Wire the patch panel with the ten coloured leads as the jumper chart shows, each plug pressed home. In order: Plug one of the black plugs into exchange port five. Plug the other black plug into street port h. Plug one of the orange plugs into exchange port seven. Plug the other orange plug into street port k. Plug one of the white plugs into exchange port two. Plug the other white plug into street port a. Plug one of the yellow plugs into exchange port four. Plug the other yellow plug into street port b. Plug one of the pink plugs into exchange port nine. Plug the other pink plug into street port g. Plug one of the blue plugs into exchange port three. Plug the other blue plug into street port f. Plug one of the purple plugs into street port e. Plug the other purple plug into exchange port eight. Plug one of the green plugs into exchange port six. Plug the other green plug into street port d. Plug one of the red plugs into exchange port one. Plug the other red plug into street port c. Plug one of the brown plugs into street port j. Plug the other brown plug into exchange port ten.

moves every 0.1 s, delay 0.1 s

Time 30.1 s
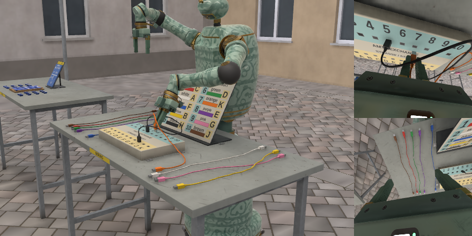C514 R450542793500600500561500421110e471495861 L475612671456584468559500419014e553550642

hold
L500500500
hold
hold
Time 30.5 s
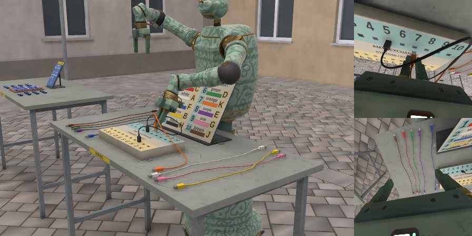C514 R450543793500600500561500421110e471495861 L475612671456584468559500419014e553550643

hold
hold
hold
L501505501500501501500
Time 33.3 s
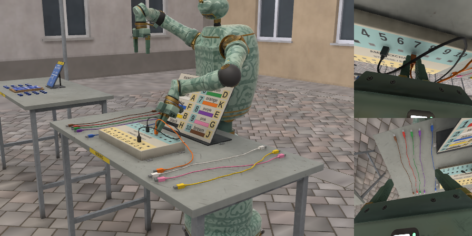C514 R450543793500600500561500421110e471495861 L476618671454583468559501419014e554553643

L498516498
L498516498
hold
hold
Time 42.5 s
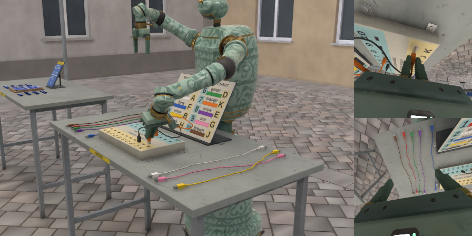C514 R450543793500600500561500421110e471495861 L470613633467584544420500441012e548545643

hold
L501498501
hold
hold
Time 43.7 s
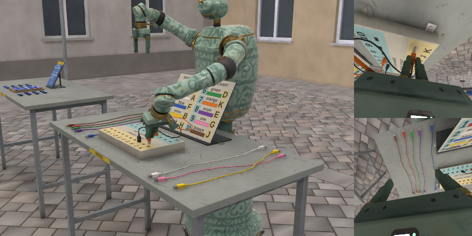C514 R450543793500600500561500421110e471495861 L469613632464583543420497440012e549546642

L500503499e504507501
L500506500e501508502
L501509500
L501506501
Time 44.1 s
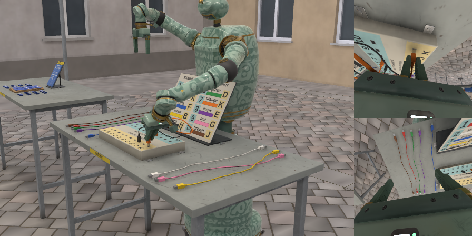C514 R450543793500600500561500421110e471495861 L469616632463582543420495440012e550548643

L501503501
hold
hold
L500509502
L499515503
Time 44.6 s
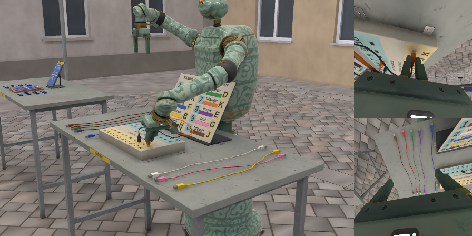C514 R450543793500600500561500421110e471495861 L469616632462582543420495440012e549549643

L499513503
hold
hold
hold
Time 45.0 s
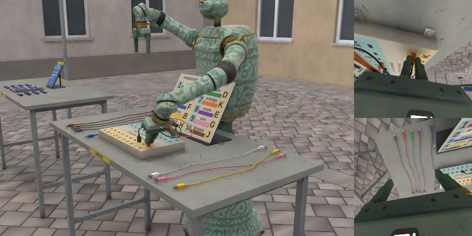C514 R450542793500600500561500421110e471495861 L469618632462582543420495440012e549550643

hold
hold
L500503502
L501498500500500499515
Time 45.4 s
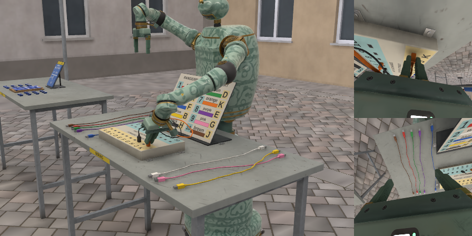C514 R450543793500600500561500421110e471496861 L469618632462582543420495440012e549550643

L501497500
hold
hold
L502496499
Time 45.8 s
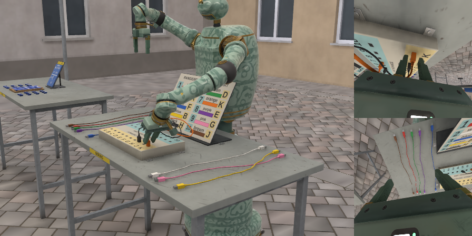C514 R450542793500600500561500421110e471495861 L469618632463582543420495440027e549550643

L509476492500499498500
L518455487501498495500
L527448493504493488500
L534451502506488480500
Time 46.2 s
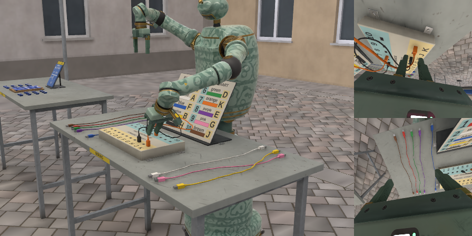C514 R450542793500600500561500421110e471495861 L477602628468584543424504436027e556542640

L545465510506486475500
L555482516506486473500
L562493520505486473500
L564498521503486474500
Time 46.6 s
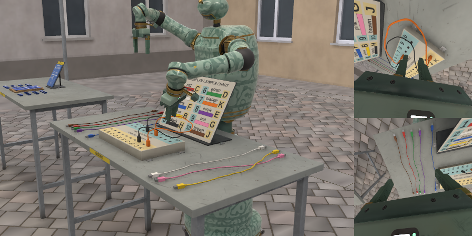C514 R450543793500600500561500421110e471495861 L499593635491588546447535423027e570535638

L563499521502486475500
L562499521501487475500
L563500521500487474500
L563500520499487474500
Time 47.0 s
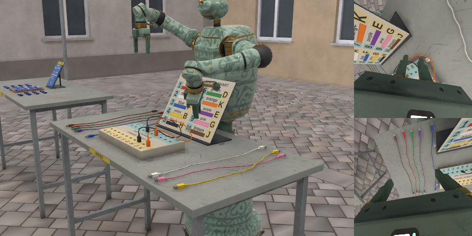C514 R450543793500600500561500421110e471495861 L527593644514587548481550415027e587533640

L564503518498487474500
L563507515497487474500
L562512512496487473500e524497508
L561517509495488473500
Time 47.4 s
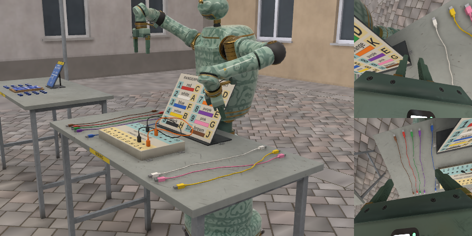C514 R450542793500600500561500421110e471495861 L554596651537579549518546413027e600530644

L561522506493489474500
L560524504492489474500
L555527504491490474500
L549532503490491474500
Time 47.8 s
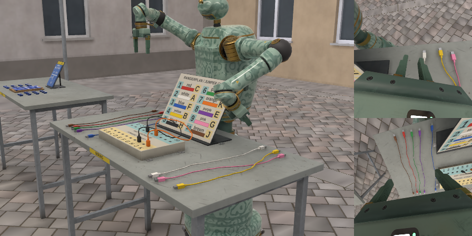C514 R450542793500600500561500421110e471495861 L580608654557565549548523415027e603528646

L534541502491493479500
L518546500492495485500
L507531499495498492500
L502511500498500498500
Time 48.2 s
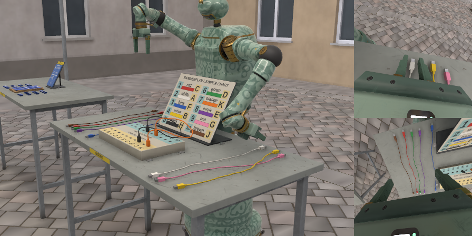C514 R450543792500600500561500421110e471495861 L590625654569554549558500418027e592536642

L500502501499500500500
L500499501
hold
hold
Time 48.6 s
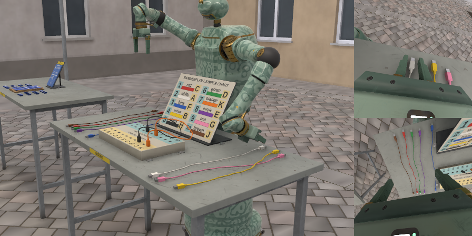C514 R450542793500600500561500421110e471495861 L590625654569554548558500418027e591536642

hold
hold
L500506498
L499512496500501500500
L499516497
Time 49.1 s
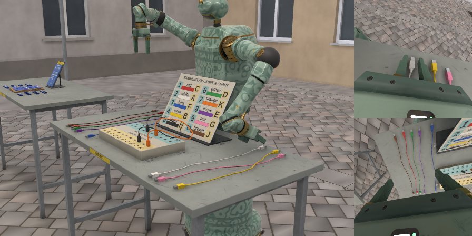C514 R450542793500600500561500421110e471495861 L590627654569555548558500418027e589538641

L500516499
L500510500
L500504500500500500473
hold
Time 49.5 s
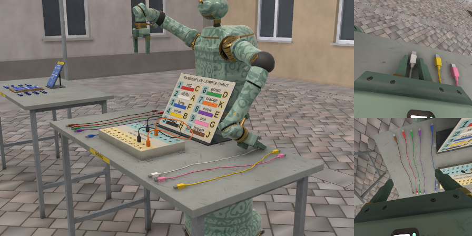C514 R450542793500600500561500421110e471495861 L589633653569554548557500418027e586541640

hold
hold
L500496500499500501500
L495474500498500503500
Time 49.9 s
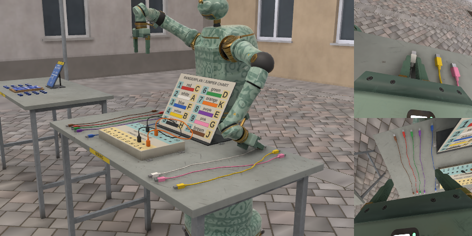C514 R450543793500600500561500421110e471495861 L589633653569554548557500418014e586540641

L489452499497500505500
L483444499494500509500e545474514
L477446499492499511500e542480517
L465453498491499513500
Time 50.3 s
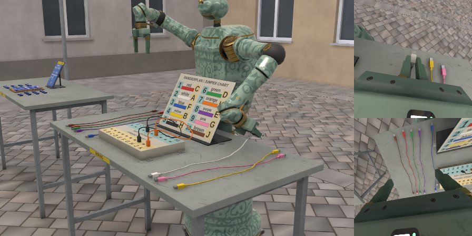C514 R450542793500600500561500421110e471495861 L582610652560568542557499418014e604529646

L454462497491500513500
L446471497492500513500
L441478499492500513500
L438484504491500513500
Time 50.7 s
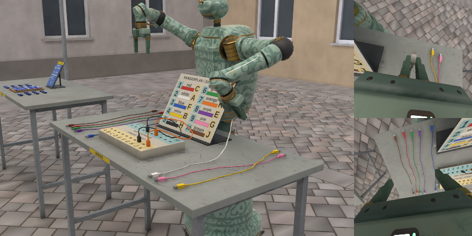C514 R450543793500600500561500421110e471495861 L563597651547582532557499418014e602527646

L437487510491500513500
L437491517491499514500
L439495522491500514500
L441496525491500514500
